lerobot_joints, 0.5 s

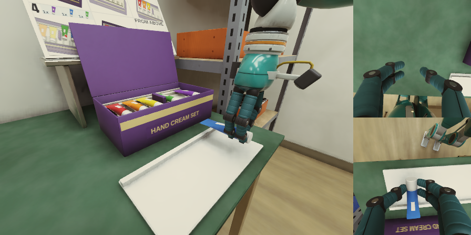R joints 65 80 -59 123 89 -81 -51, 369 -271 62, -1 6 -100, -31 95 6, 18, tips 0 -18 145, 12 17 147, -12 17 147. L joints 86 64 -63 112 -85 94 -4, 419 183 145, -1 0 -100, 32 -95 0, 31, tips 0 25 145, 12 -24 146, -12 -24 146. Torso joints 478. Base. Head -25 25. Camera 192 -39 215, 82 -38 -42, -42 -91 0
{"right_j1.pos": 64.5, "right_j2.pos": 80.4, "right_j3.pos": -58.8, "right_j4.pos": 123.5, "right_j5.pos": 88.9, "right_j6.pos": -80.6, "right_j7.pos": -50.5, "right_grip.pos": 14, "right_thumb_x.pos": 0.0, "right_thumb_y.pos": -18.4, "right_thumb_z.pos": 145.4, "right_index_x.pos": 11.5, "right_index_y.pos": 16.5, "right_index_z.pos": 146.6, "right_middle_x.pos": -11.5, "right_middle_y.pos": 16.9, "right_middle_z.pos": 146.7, "left_j1.pos": 85.5, "left_j2.pos": 63.9, "left_j3.pos": -63.0, "left_j4.pos": 112.4, "left_j5.pos": -84.6, "left_j6.pos": 93.9, "left_j7.pos": -4.0, "left_grip.pos": 25, "left_thumb_x.pos": 0.0, "left_thumb_y.pos": 24.8, "left_thumb_z.pos": 145.1, "left_index_x.pos": 11.5, "left_index_y.pos": -23.7, "left_index_z.pos": 146.4, "left_middle_x.pos": -11.5, "left_middle_y.pos": -23.9, "left_middle_z.pos": 146.4, "t1.pos": 478.3, "forward.pos": 0.0, "left.pos": 0.0, "turn_left.pos": 0.0, "pan.pos": -25.1, "tilt.pos": 25.1}

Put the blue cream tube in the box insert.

{"right_j1.pos": 73.5, "right_j2.pos": 76.9, "right_j3.pos": -54.8, "right_j4.pos": 113.6, "right_j5.pos": 96.4, "right_j6.pos": -90.6, "right_j7.pos": -54.7, "right_grip.pos": 3, "right_thumb_x.pos": 0.0, "right_thumb_y.pos": 2.7, "right_thumb_z.pos": 136.1, "right_index_x.pos": 11.5, "right_index_y.pos": -0.5, "right_index_z.pos": 139.6, "right_middle_x.pos": -11.5, "right_middle_y.pos": 0.5, "right_middle_z.pos": 140.2, "left_j1.pos": 85.5, "left_j2.pos": 63.8, "left_j3.pos": -63.0, "left_j4.pos": 112.3, "left_j5.pos": -84.6, "left_j6.pos": 93.8, "left_j7.pos": -4.1, "left_grip.pos": 25, "left_thumb_x.pos": 0.0, "left_thumb_y.pos": 24.9, "left_thumb_z.pos": 145.1, "left_index_x.pos": 11.5, "left_index_y.pos": -23.9, "left_index_z.pos": 146.1, "left_middle_x.pos": -11.5, "left_middle_y.pos": -24.0, "left_middle_z.pos": 146.4, "t1.pos": 478.3, "forward.pos": 0.0, "left.pos": -0.1, "turn_left.pos": 0.0, "pan.pos": -25.0, "tilt.pos": 25.1}
